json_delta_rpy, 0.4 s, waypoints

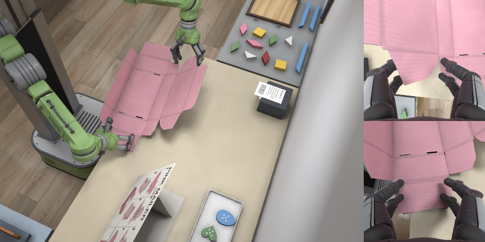R 484 -210 30, 4 66 -75, 100 -1 5, 82, tips 18 -49 146, 18 49 147, -18 42 146, -18 -55 146. L 619 147 162, 13 -26 -96, -99 1 -13, 69, tips 19 41 146, 18 -45 146, -18 -40 147, -18 41 147. Base. Camera 938 -722 1179, -19 50 -85, 92 39 2

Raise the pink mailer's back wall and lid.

{"right": {"position": {"x": -3.7, "y": 2.5, "z": -12.0}, "rotation": {"roll": 0.7, "pitch": 3.0, "yaw": -0.5}, "thumb": {"thumb_x": 0.0, "thumb_y": 0.1, "thumb_z": 0.0}, "index": {"index_x": 0.0, "index_y": 0.3, "index_z": 0.0}, "middle": {"middle_x": 0.0, "middle_y": 10.0, "middle_z": 1.7}, "ring": {"ring_x": 0.0, "ring_y": 9.0, "ring_z": 2.1}}, "left": {"position": {"x": -77.9, "y": -0.3, "z": 17.3}, "rotation": {"roll": 0.2, "pitch": -0.4, "yaw": -0.3}, "grip": 0.49, "thumb": {"thumb_x": 0.0, "thumb_y": 0.2, "thumb_z": 0.0}, "index": {"index_x": 0.0, "index_y": 6.9, "index_z": 0.5}, "middle": {"middle_x": 0.0, "middle_y": -0.3, "middle_z": 0.0}, "ring": {"ring_x": 0.0, "ring_y": 0.3, "ring_z": 0.0}}, "base": {"forward": 0.2, "left": -0.1, "turn_left": 0.0}}
